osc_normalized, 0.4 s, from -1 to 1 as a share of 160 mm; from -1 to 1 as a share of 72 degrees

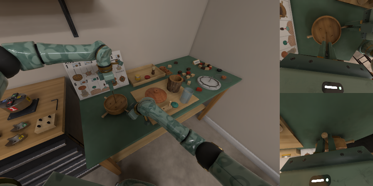R 483 148 33, 27 57 -77, -91 42 0, 12. L 531 260 188, 0 0 -100, -79 -61 0, 8. Base. Camera 148 15 554, 71 13 -70, 18 -98 0

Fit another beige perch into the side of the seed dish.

[0.005, 0.004, -0.003, -0.002, -0.004, 0.007, 0.99, 0.000, 0.000, 0.000, 0.000, 0.000, 0.000, 1.00, 0.000, 0.000, 0.000]
